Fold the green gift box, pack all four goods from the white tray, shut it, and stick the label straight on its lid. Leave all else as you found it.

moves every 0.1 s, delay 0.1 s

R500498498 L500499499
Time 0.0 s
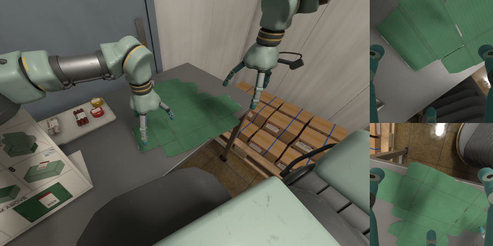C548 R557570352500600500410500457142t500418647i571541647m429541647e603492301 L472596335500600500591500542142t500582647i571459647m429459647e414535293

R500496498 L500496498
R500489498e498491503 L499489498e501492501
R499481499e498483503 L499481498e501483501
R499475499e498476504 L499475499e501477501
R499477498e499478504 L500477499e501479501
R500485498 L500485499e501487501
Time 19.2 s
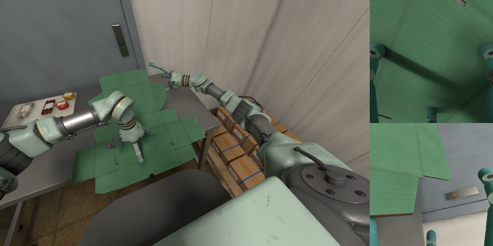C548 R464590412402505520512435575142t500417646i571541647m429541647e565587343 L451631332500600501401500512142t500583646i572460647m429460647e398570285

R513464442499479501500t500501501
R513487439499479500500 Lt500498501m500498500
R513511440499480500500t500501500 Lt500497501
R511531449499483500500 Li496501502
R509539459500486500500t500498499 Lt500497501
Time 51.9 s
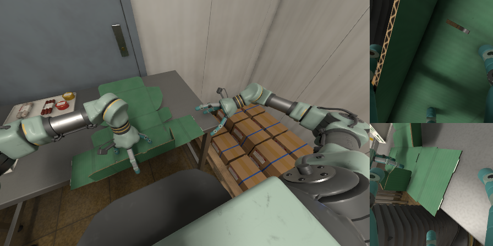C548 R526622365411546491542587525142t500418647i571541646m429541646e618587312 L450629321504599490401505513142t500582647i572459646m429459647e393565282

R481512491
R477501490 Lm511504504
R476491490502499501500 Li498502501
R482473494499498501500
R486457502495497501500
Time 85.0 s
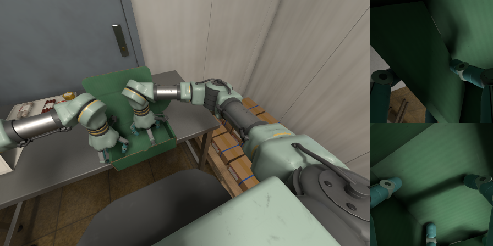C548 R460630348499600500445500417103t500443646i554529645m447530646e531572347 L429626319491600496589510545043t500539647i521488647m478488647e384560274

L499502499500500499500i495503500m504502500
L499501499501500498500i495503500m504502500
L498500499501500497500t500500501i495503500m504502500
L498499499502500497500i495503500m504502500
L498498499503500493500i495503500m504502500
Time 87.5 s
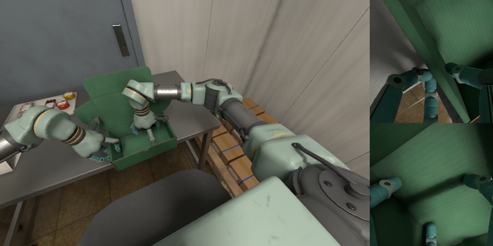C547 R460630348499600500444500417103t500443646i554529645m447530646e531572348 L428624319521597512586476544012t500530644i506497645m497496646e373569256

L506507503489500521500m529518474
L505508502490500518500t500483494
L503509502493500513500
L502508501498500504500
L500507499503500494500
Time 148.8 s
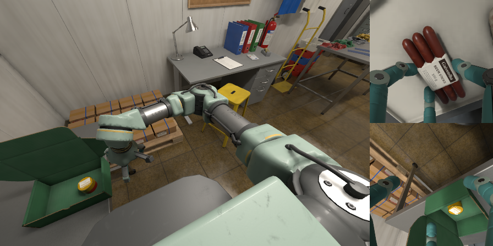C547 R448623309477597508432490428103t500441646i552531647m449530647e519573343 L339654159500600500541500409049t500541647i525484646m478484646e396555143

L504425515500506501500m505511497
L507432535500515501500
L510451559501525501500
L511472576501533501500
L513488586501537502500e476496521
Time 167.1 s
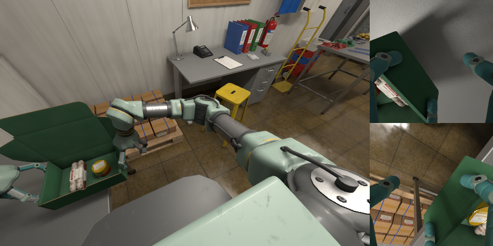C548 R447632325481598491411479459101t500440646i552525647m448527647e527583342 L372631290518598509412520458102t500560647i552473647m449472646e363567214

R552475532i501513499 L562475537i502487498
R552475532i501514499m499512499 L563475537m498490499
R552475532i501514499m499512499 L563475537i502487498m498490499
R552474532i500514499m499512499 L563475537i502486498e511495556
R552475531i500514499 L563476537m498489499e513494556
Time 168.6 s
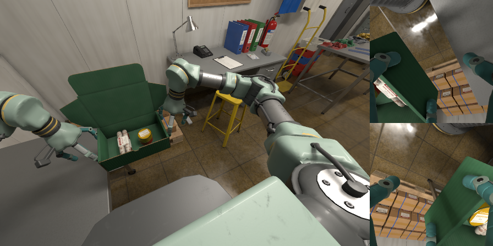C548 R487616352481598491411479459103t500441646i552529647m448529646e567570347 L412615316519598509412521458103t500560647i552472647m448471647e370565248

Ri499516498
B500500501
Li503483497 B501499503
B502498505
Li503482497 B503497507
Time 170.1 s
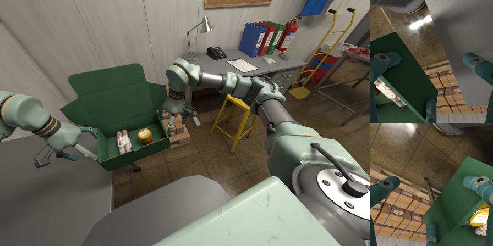C548 R487616352481598491411479459103t500441646i552530647m448530647e567570348 L412615316519598509412521458103t500560647i552471647m448470647e370565248

B507492519
B507492519
B507493518
B506493517
Ri499517497m501512498 Lm498488499 B506493516
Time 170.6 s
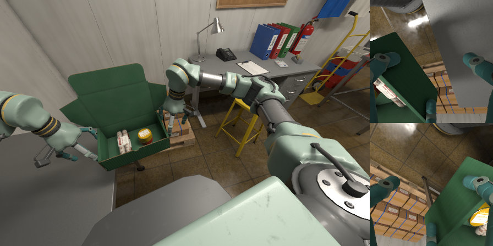C548 R487616352481598491411479459103t500441646i552530647m448530647e567570347 L412615316519598509412521458103t500560647i552471647m448470646e370565248

B505494515
B505495513
Li503481496 B505495512
B504495510
B503497509
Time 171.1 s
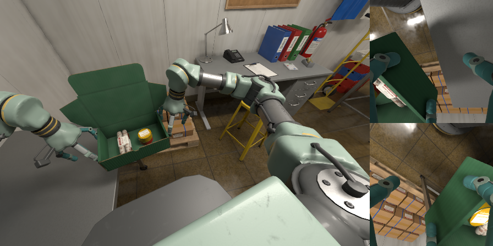C548 R487616352481598491411479459103t500441646i552530646m448530646e567570347 L412615316519598509412521458103t500560647i552471647m448470647e370565248

B502498506
Ri498517498 B502498504
hold
Li503481497 B500499501
Rm500512499 B500499502
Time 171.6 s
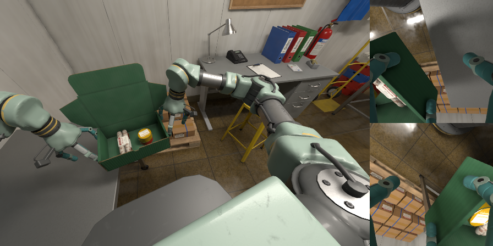C548 R487616352481598491411479459103t500441646i552530647m448530646e567570347 L412615316519598509412521458103t500560647i552470647m448470647e370565248

B501499505
B503498507
Rm501512499 Li503480496m498488498 B504497509
B504495510
B504495512
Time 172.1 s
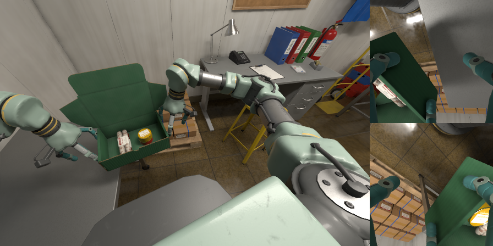C548 R487616352481598491411479459103t500441646i552530647m448530647e568570347 L412616316519598509412521458103t500560647i552470647m449470647e370565248

B505494513
B506494515
B506493516
B506493518
Rm501511499 Li503481497 B507492518
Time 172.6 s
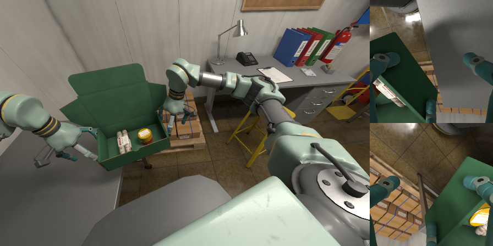C548 R487616352481598491411479459103t500441646i552530647m448530647e567570347 L412615316519598509411521458103t500560647i552470647m449470647e370565248

Ri498518498 B507492519
Lm497488499 B507492519
B507492519
B507492518
B507493518
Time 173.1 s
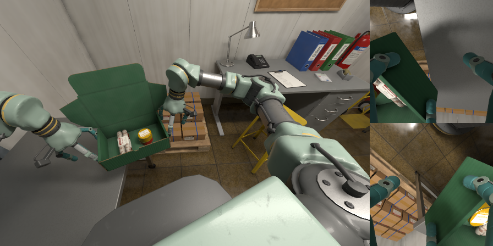C548 R487616352481598491411479458103t500441646i552530647m448530647e567570347 L412615316519598509411521458103t500560647i552470647m448470647e370565248

Lm497489498 B507493518
B506493517
B506493516
Ri498518497 B505494514
B505495513
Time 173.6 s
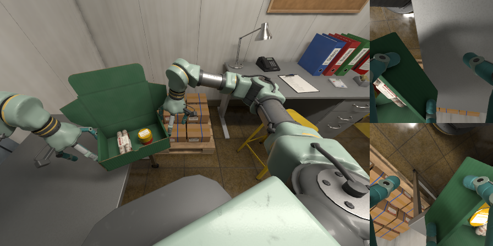C548 R487616352481598491411479458103t500441646i552530647m448530647e567570347 L412615316519598509411521458103t500560647i552470647m448470647e370565248

B504496511
B503496509
B503497507
B502497505
B501499504
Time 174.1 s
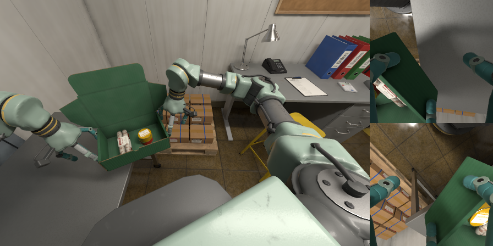C548 R487616352481598491411479458103t500441646i552530647m448530647e567570347 L412615316519598509411521458103t500560647i552470647m448470647e370565248

hold
B501500502
Rm502511498 Li504480496 B501498502
B502497505
Ri497518497 B503497507
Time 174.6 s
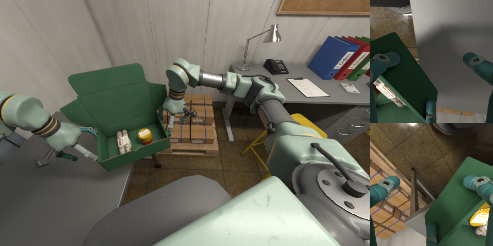C548 R488616352481598491411479458103t500441646i552530647m448530646e568570348 L412615316519598509411521458103t500560647i552470647m448470647e370565248

Rm501511499 B504496510
B504495511
B505494513
B505494514
Ri498518498 B506494516
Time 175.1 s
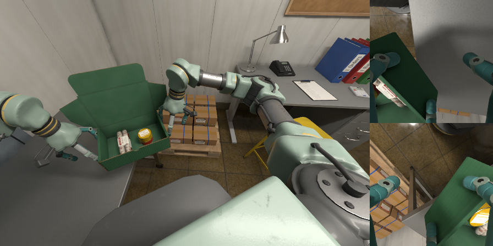C548 R487616352481598491412479458103t500441646i551530646m448530646e568570347 L411615316519598509411521458103t500560647i552470647m448470647e370565248

B506493517
B507493518
B507492518
B507493519
B507492519
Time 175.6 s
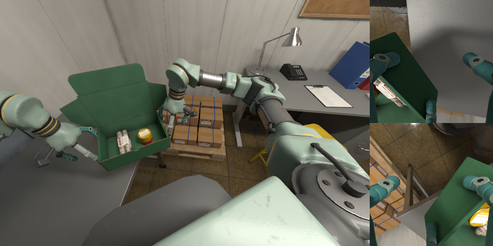C548 R487616352481598491412479458103t500441646i551530647m448530646e567570347 L412615316519598509411521458103t500560647i552470647m448470647e370565248

Lm497490498 B507492519
Rm502511500 B507492518
B506493518
B506493517
B506493516
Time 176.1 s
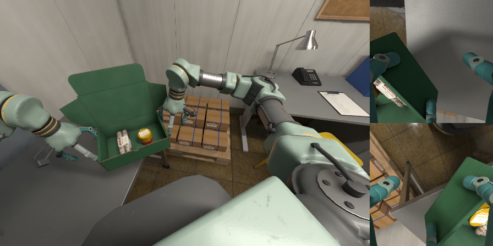C548 R487616352481598491412479458103t500441646i551530647m448530647e567570347 L412615316519598509411521458103t500560647i552470647m448470646e370565248

Ri499518497 Lm497489499 B506494515
B505495513
B504495511
Rm502511498 B504496509
B503497508
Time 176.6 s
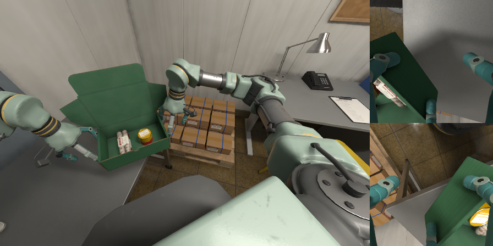C548 R487616352481598491412479458103t500441646i552530647m448530647e567570347 L412615316519598509411521458103t500560647i552470647m448470647e370565248

B502498506
B501498504
hold
Rm501511499 B501499502
Ri499517498 B501499503
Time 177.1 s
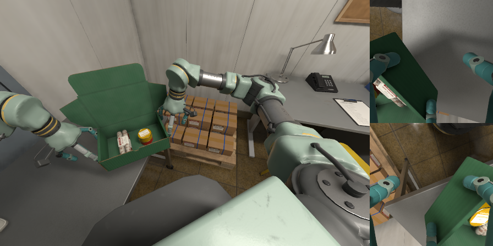C548 R487616352481598491412479458103t500441646i552530647m449530647e567570347 L412615316519598509411521458103t500560647i552470647m448470647e370565248

B502498505
B502497507
B503496509
B504496511
Lm497490498 B505495512
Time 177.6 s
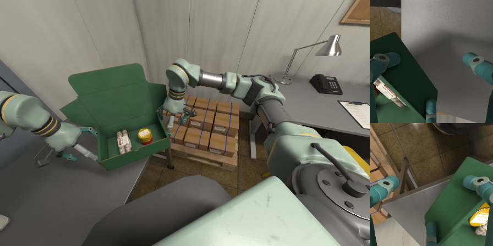C548 R487616352481598491412479458103t500441646i552530647m449530647e567570347 L411615316519598509411521458103t500560647i552470647m448470647e370565248

B505494514
Rm501511499 B506493515
B506493517
B507493517
B507493518
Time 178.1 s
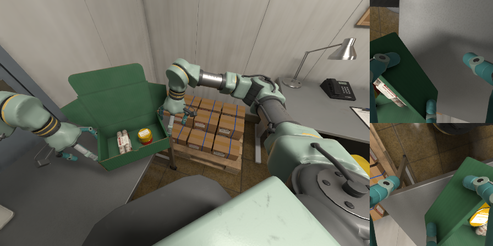C548 R487616352481598491412479458103t500441646i551530647m448530647e567570347 L411615316519598509411521458103t500560647i552470647m448470646e370565248

B507492519
B507492519
Lm497490499 B507492519
Rm500511498 B507492518
B506492518
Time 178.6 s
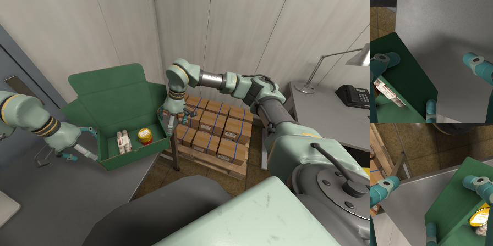C548 R487616352481598491412479458103t500441646i551530647m448530647e567570347 L412615316519598509411521458103t500560647i552470647m448470647e370565248

Li505480496 B506493517
Rm500511499 B506494516
B506494515
B505494514
Ri500518497 B505495512
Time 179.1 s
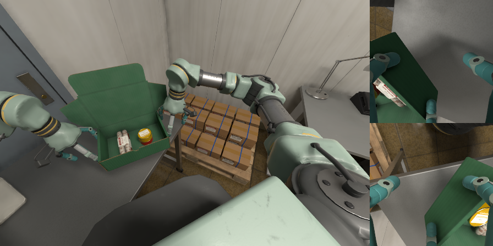C548 R487616352481598491412479458103t500441646i551530647m448530647e568570347 L412615316519598509411521458103t500560647i552470647m448470647e370565248

B504496510
B503497508
B502497506
B501498504
hold
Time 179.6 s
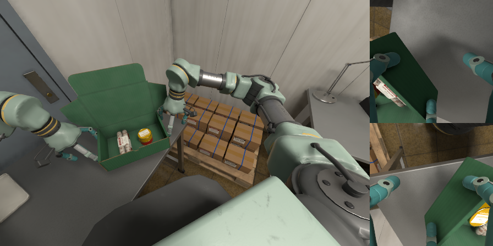C548 R487616352481598491412479458103t500441646i551530647m448530647e567570347 L412615316519598509411521458103t500560647i552470647m448470647e370565248

Lm497489499 B500500502
Ri501518497 B501499503
B502498505
B503497506
B503497508
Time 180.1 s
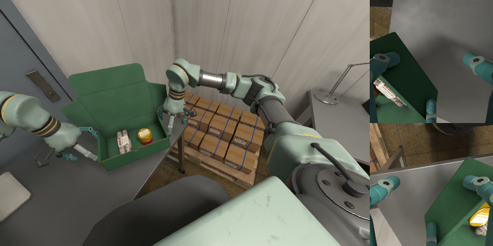C548 R487616352481598491412479458103t500441646i552530647m449530647e567570348 L412615316519598509411521459103t500560647i552470647m448470647e370565248

B504496510
B505495512
B505494514
Lm497489498 B505493516
B506493517
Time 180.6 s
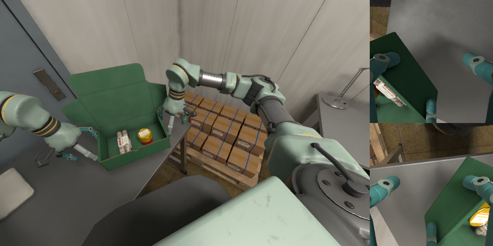C548 R487616352481598491412479458103t500441646i552530647m449530647e567570347 L412615316519598509411521459103t500560647i552470647m448470647e370565248

B507493517
B507493518
Rm499511499 B507492518
R494497495 B507492519
B507492519
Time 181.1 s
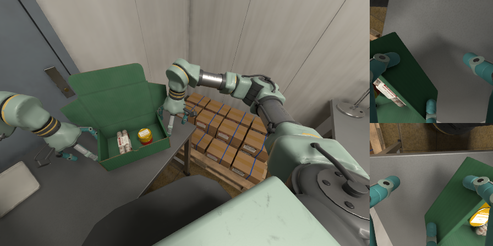C548 R487616352481598491412479458103t500441646i551530647m448530647e568570347 L412615316519598509411521459103t500560647i552470647m448470647e370565248

B507492519
B507492518
B506493517
B506493517
B506494515
